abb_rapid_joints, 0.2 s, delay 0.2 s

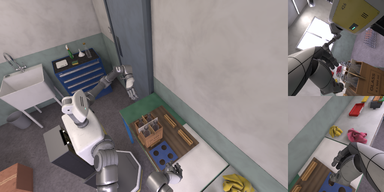R joints -41 60 58 134 -105 74 -73, 360 -464 261, 60 54 -59, 29 -83 -47, 19, tips 16 33 134, 25 68 135, 6 68 135, -11 69 131. L joints 56 50 -17 123 127 -78 -57, 466 64 376, 13 -52 -84, 69 66 -30, 49, tips 13 -18 134, 25 -83 136, 6 -84 135, -12 -84 132. Torso joints 742. Base. Camera 126 -576 1135, 38 57 -73, 78 -62 -8
T_ROB_R: MoveAbsJ [-41.2,59.7,57.7,134.4,-104.5,74.4,-73.0], vmax, fine, tool0;
T_ROB_R: g_MoveTo 19.0;
T_ROB_R: Set_thumb [15.6,32.6,134.1];
T_ROB_R: Set_index [24.8,67.6,135.4];
T_ROB_R: Set_middle [6.4,68.0,135.5];
T_ROB_R: Set_ring [-11.2,69.5,131.4];
T_ROB_L: MoveAbsJ [55.8,49.8,-16.7,123.4,126.8,-77.7,-56.6], vmax, fine, tool0;
T_ROB_L: g_MoveTo 49.3;
T_ROB_L: Set_thumb [13.2,-18.0,134.0];
T_ROB_L: Set_index [24.6,-83.4,135.6];
T_ROB_L: Set_middle [6.4,-83.6,135.5];
T_ROB_L: Set_ring [-11.6,-84.2,131.7];
Set_torso [742.3];
Set_base [0.0,0.0,0.0];

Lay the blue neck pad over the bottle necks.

T_ROB_R: MoveAbsJ [-39.0,64.7,43.4,126.1,-100.8,75.6,-74.9], vmax, fine, tool0;
T_ROB_R: Set_thumb [15.4,32.3,134.4];
T_ROB_R: Set_index [24.8,68.5,135.6];
T_ROB_R: Set_middle [6.4,68.6,135.5];
T_ROB_R: Set_ring [-11.3,69.4,131.4];
T_ROB_L: MoveAbsJ [50.1,59.4,-9.3,116.8,131.9,-79.5,-52.9], vmax, fine, tool0;
T_ROB_L: g_MoveTo 49.5;
T_ROB_L: Set_thumb [12.9,-18.5,134.1];
T_ROB_L: Set_index [24.5,-83.4,135.6];
T_ROB_L: Set_middle [6.3,-83.1,135.4];
T_ROB_L: Set_ring [-11.6,-84.3,131.7];
